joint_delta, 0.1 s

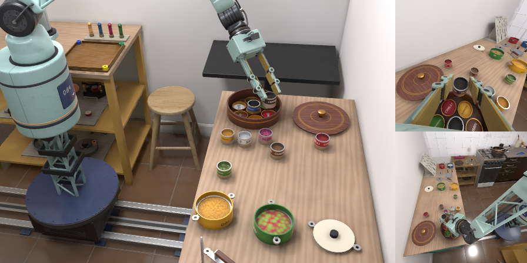R joints -13 55 97 -93 44 -36, 1000 -26 161, 51 -60 -61, -77 -64 -1, 51. Torso joints 216. Camera 1015 -1374 1050, -17 76 -63, 98 19 -4

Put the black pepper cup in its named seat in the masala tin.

R456501498570535492496
